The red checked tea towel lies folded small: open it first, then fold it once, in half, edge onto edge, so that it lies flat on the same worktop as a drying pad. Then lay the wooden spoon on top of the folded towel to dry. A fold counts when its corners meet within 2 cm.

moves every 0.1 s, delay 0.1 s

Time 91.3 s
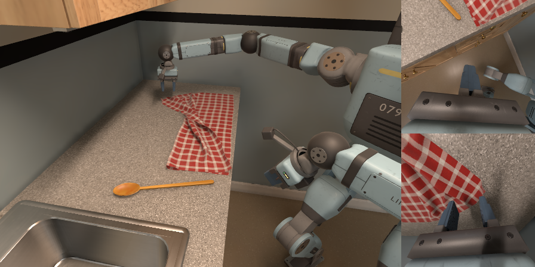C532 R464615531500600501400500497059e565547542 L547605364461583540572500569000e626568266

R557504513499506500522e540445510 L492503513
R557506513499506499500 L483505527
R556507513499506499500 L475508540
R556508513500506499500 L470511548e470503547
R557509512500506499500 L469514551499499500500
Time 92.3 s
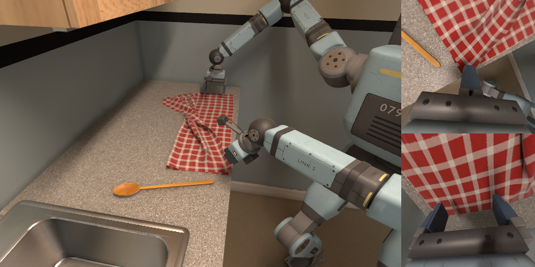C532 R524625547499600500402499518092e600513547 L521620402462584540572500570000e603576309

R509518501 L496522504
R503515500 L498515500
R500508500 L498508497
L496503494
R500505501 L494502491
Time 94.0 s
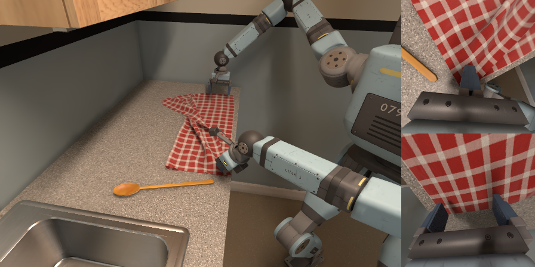C532 R524622547500600500401500516092e601513547 L518629401461583540572500570000e604581310

R452476488500496500500
R446481487500495500500
R445486487500495500471
R444490486500495500500
R443493486500495501500
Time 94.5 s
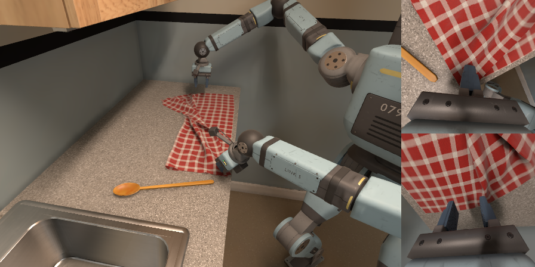C532 R498613540501600500400501508044e589519546 L518629401462584539572500570000e604581310

R442496486500496501500
R442499486500496500500
R442503485501495500500
R444506486501495501500
R456509489500496501500
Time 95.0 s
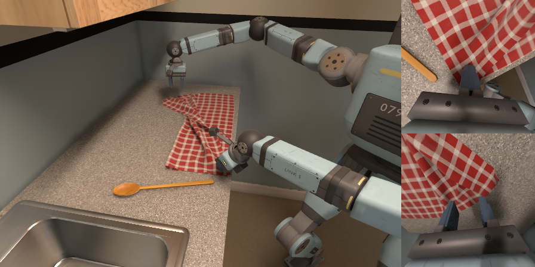C532 R467611530501600500400501499044e567543543 L517629401462584539572500570000e604581310

R469510492
R484507496
hold
R499500500
R499500500 L499505500
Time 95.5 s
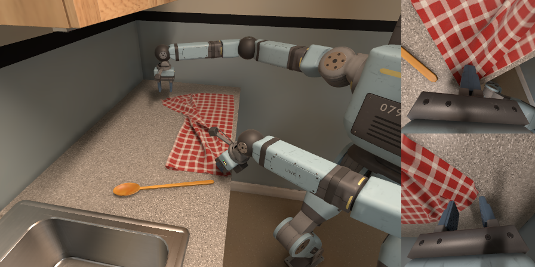C532 R456614527500600500400500496044e556563536 L518629400462584539572500570000e604581310

R499502500
R503512499 L499505499
R507523498500499500500
R505528498
R501529499
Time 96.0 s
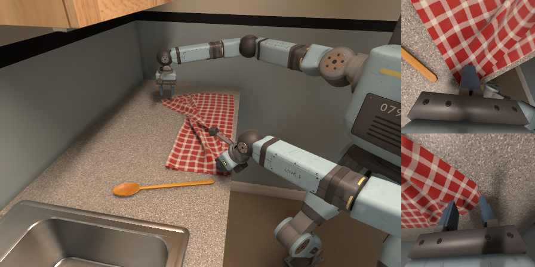C532 R458622526500600500400500495044e557562537 L517629401462584539572500570000e604581310

R496524500
R492518500
R492514500
R495513500
R498508501
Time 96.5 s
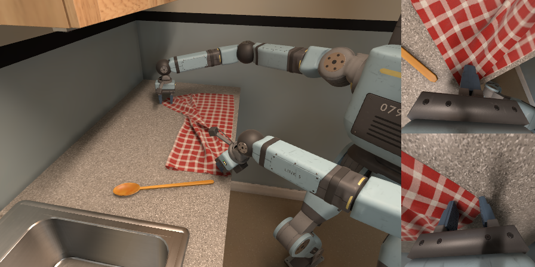C532 R456632526500600500400500495044e554568535 L518629401462584539572500570000e604581310

R499505501500500500490
R499504500500500500490 L499505500
R499504499500500499490
R499505500500500499490
R499504501500500500490
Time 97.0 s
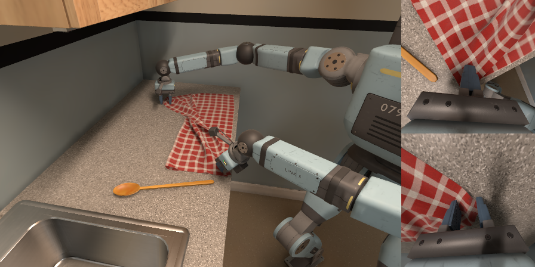C532 R456632526500600500400500495034e554569534 L518629401462583539572500570000e604581310

R499504500500500500490
R500504498500500500490
R500504499500500500490
R499505501500500499493
R499504500500500499494
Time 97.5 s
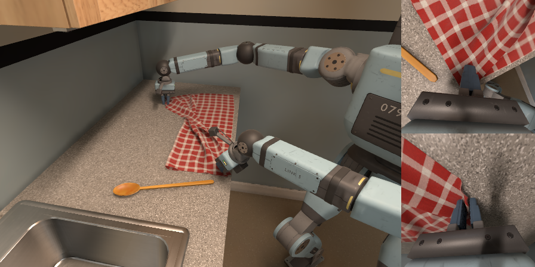C532 R456632526500600500400500495005e554569535 L518629400462583539572500570000e604581310

R499502498
R500488498
R500474499
R499477500
hold
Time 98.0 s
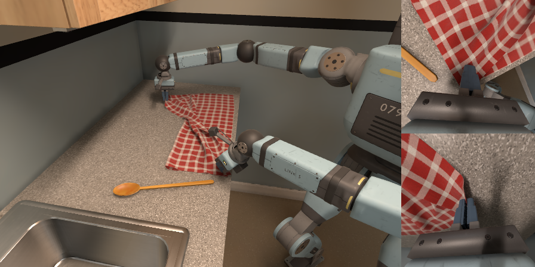C532 R456624526500600500400500495003e555566535 L518629400462584539572500570000e604581310

hold
hold
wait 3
R499502501
hold
hold
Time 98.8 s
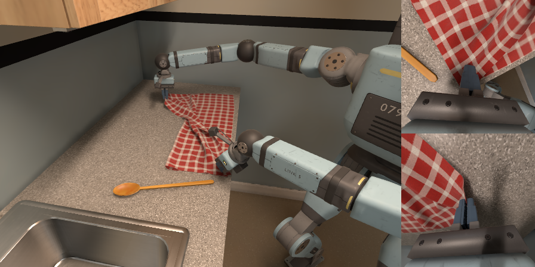C532 R456624526500600500400500495003e555566535 L517629401462584539572500570000e604581310

hold
R504491503501498500500
R509480506501497501500
R515470508502495502500
R519465510503494501500
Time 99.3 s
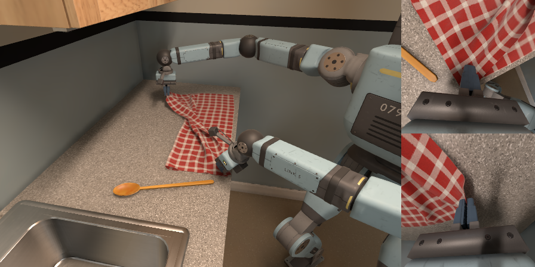C532 R460616529498600502400498491003e559557539 L517629401462584539572500570000e604581310

R522464510502494501500
R524466509502494501500
R527468509503493501500
R530470509503493501500
R533474508502494501500
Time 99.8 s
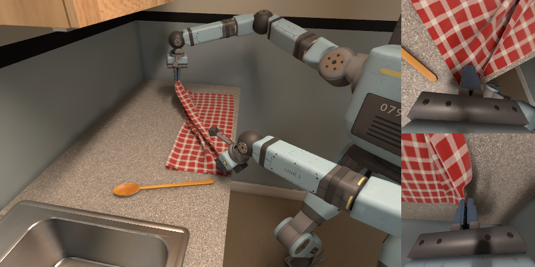C532 R472598534495600507402496479003e570536543 L517629401462584539572500570000e604581310

R536478507502494501500
R539483506503494501500
R542489505503494500500
R542497506503493500500
R541504507503493501500
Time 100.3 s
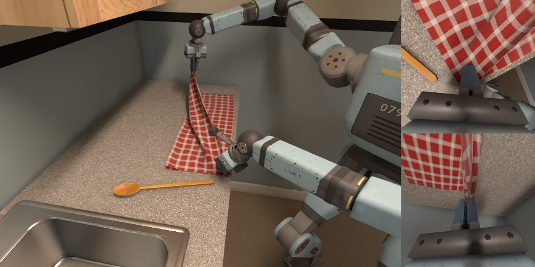C532 R494589538491599511405495468003e591517546 L517629401462584539572500570000e604581310

R540512507503494501500
R539518507503494500500
R535523507503493500500
R532527506503494500500
R530530505504494500500
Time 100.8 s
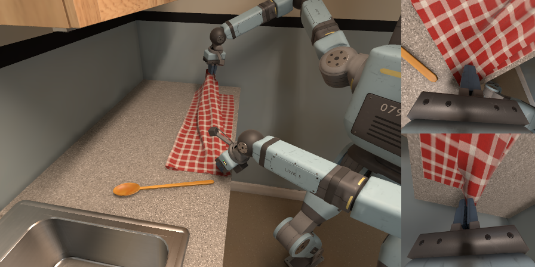C532 R516597543488598515411496456003e610510547 L517629401462584539572500570000e604581310

R528533505504494500500
R525534504503494500500
R523536502503494500500
R522537501504494500500
R519536501503494500500
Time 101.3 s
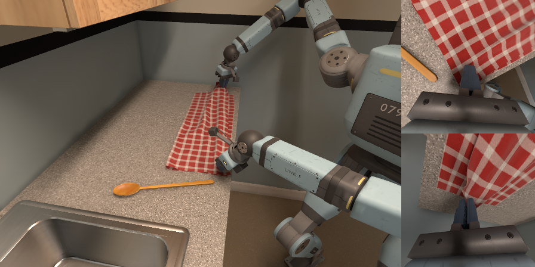C532 R532618546484596521417498444003e614509547 L517629401462584539572500570000e604581310

R515529502502495500500
R510520502502497500500
R505510501
hold
hold
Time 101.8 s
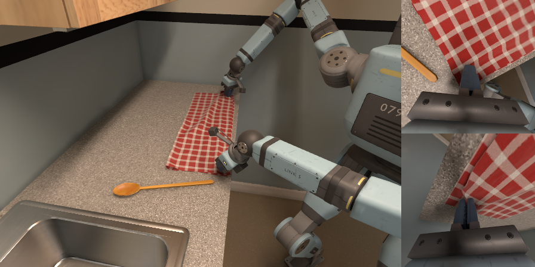C532 R537628547483596523420500440003e612510547 L517629401462584539572500570000e604581310

R499500501500499500500
hold
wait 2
R499501501500500500522
R500501502500500500540
R501501501501500500540
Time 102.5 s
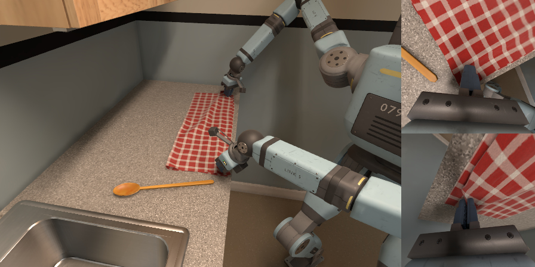C532 R537628547482596522420499439003e612510547 L517629401462584539572500570000e604581310

R501501499501500500540
R500502499500500499526
R500503502
R507504506
R517504510
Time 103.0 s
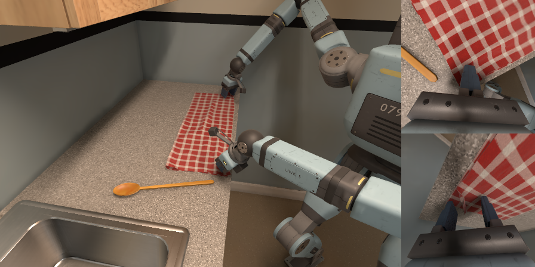C532 R539629548483596523420500439050e613510547 L517629401462584539572500570000e604581310

R523502514e516494497
R524499516e519493497
R518494513
R511487508
R502477499
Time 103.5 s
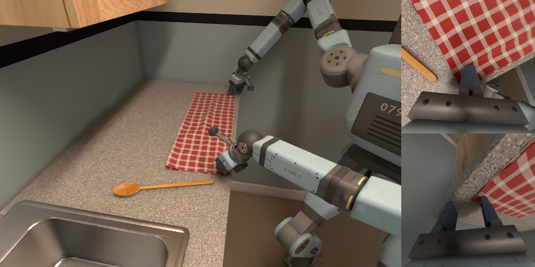C532 R549626556483596523420500439050e621505545 L517629401462584539572500570000e604581310

R492470490
R481470477
R475474470
R483486479e497498499
Re501502501
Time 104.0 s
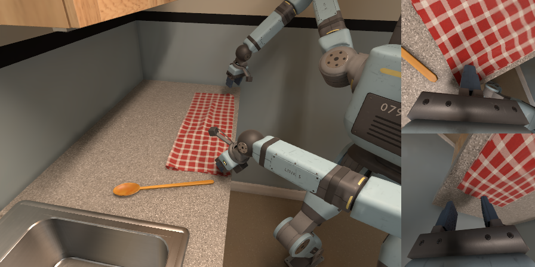C532 R542612545483596523420500439050e622499541 L517629401462584539572500570000e604581310

hold
hold
R492494487499505501490 L499496499
R485488472497511502500 L500486498e499489496
R479486458495516502500 L505475491499500499500e500482487
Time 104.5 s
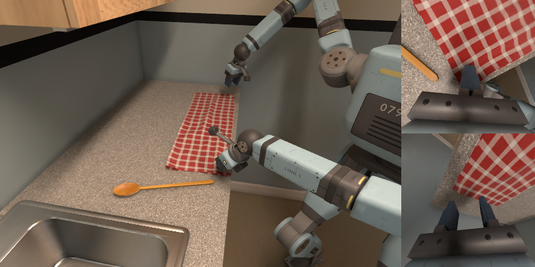C532 R538609539483596522416498446040e621499541 L517626400462584539572500570000e603579309

R475487450495519503500 L511469480e502480477
R473490446495519503500 L518468467498500498500e508478463
R472493445495519503500 L523471456497500497500
R472496445495520502500 L526475451497500497500
R472497445494520502500 L527477449497501497500
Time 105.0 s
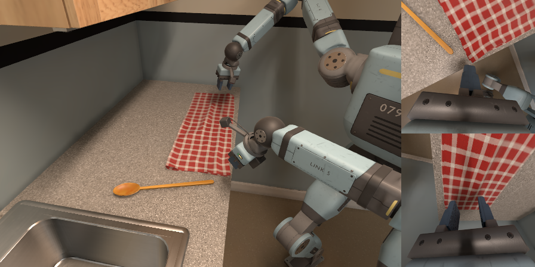C532 R525604508487597518402490481040e603503541 L529610382465587535571500570000e610568289

R472498445495520502500 L528480448497501496500e525483452
R472499445495520502500 L529482447497500496500
R472500445495520502500 L529483447496500497500
R472500446495520502500 L528483447496500497500
R474501449496519502500 L526486451497500497500e531488464
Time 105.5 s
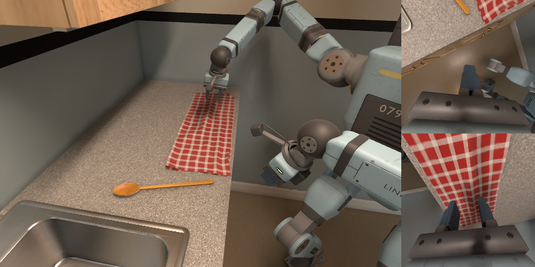C532 R511603477490599514403487521040e576521541 L546599353470591530571501570000e627561265

R476502453496517502500e454565498 L524488455498500497500e531489468
R480502461497514501500e462574497 L521490462498500497500e526492473
R484502471497511501500e471580494 L516493471498501498500
R487502478498509501500 L512494477498500498500
R489501479498508501500e480577482 L512495479
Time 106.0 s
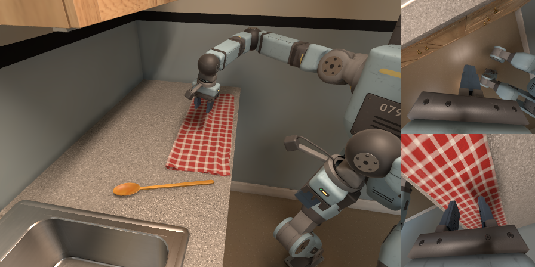C532 R502604458492599511411488544040e559553539 L556594336473592527572500570000e639557254

R489501478498508501500e480558476 L512495479499500499500
R485501470498510501500e475554466 L512495477498500499500
R479503457498515500500e467554451 L513494476498500498500
R474505448497518500500e463535446 L510496480
R472506444497520500500e463510450 L505499489
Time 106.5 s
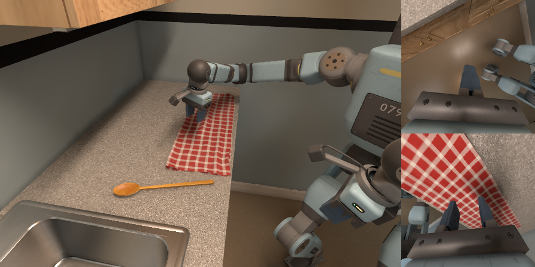C532 R492605436495600508426491567040e542592515 L564591323476594524571500570000e651555246

R472505444497520500500e466495456
R472506445496520501500e469487458
R472508446496521501500e472485458
R472509446496521500500e476494452
R471510446496521499500e481505446
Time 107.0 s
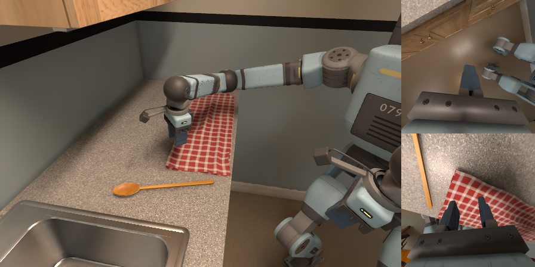C532 R478609404498600504458495591040e526588487 L565591322476594524571500570000e651555246

R471512446497520499500e484507442
R475513452497518500500
R481511463497515500500
R487508478498510500500
R494505491 L500499501
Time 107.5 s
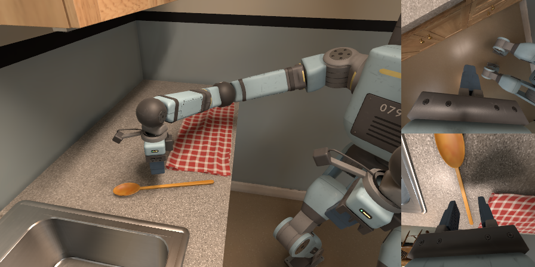C532 R468614380500600501487499599040e521590461 L565591322476594525571500570000e651555246

hold
hold
hold
hold
hold
R500500502 L500500500
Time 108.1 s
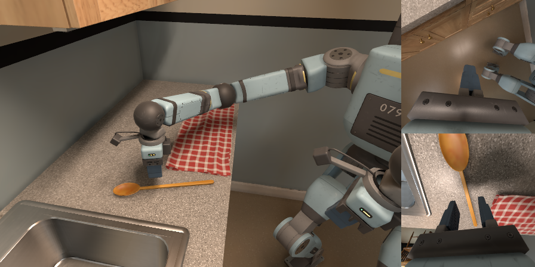C532 R467615380500600500488500599040e522591461 L565591322476594525571500570000e651555246

hold
hold
hold
R500514497
R501527495
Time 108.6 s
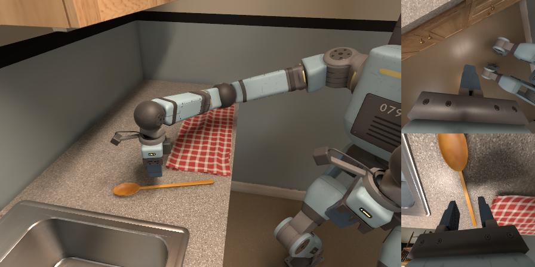C532 R467615380500600500488500599040e522591462 L565591322476594525571500570000e651555246

R501533496
R500532497500499500500
R501525498
R501516499500500500460
R500508500
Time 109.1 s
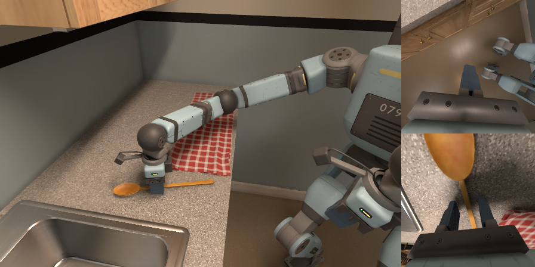C532 R468631378500600500487500599040e524598461 L565591322476594525571500570000e651555246

hold
hold
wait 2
R500500500
R500495500
R500488500
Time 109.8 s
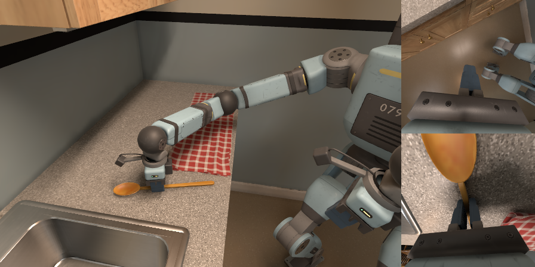C532 R468632379500600500487500599010e524598461 L565591322476594525571500570000e651555246

R500480500
R500478500e496488501
R500485500
hold
hold
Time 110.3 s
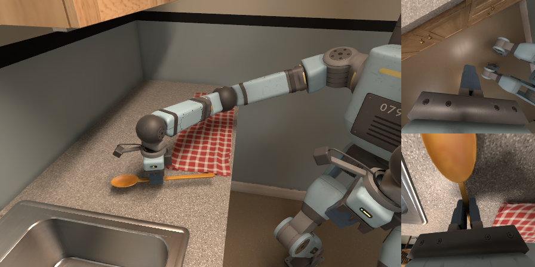C532 R468623379500600500487500599010e523594461 L565591322476594525571500570000e651555246

hold
hold
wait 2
R500499499
hold
hold
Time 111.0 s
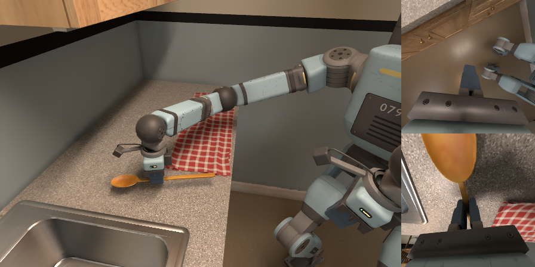C532 R468623378500600500487500599010e523594461 L565591322476594525571500570000e651555246

R500500500
hold
R503496505500496500500
R508488514500490500500
R515484528500483500500
R522485540500477500500
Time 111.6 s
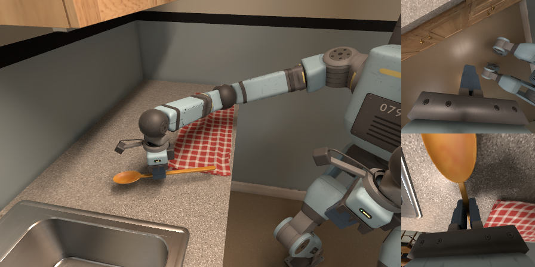C532 R471619385499600500472500596010e523593469 L565591322476594525571500570000e651555246

R525489547500475499500
R526492549500474499500
R527495550501473499500
R527497550501474500500
R527499550500474500500
